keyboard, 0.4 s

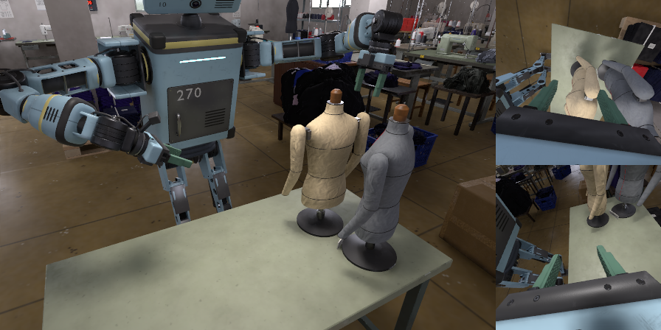R -190 399 800, 69 55 47, 54 4 -84, 68. L 400 271 1052, -15 99 -8, 44 0 -90, 75. Base. Camera 733, 0 47 88, 100 0 0

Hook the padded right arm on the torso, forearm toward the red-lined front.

L> r1 w2
